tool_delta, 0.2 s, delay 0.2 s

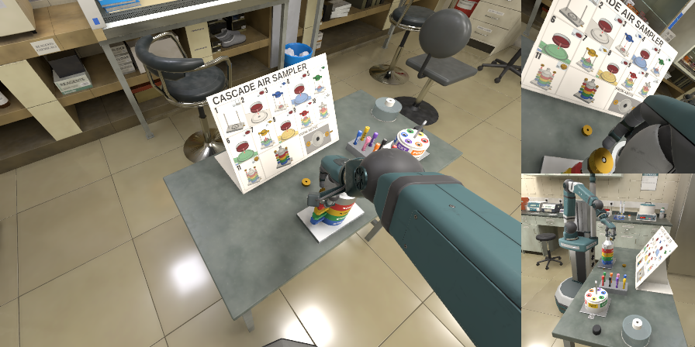R 146 449 295, 0 100 0, -2 0 100, 22, tips 15 21 124, 15 73 125, 7 43 74. Base. Head 70 52. Camera 1422, 0 79 62, 100 0 0

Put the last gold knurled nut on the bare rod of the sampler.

R508499482500500498501t500499500i500500500 B500500500
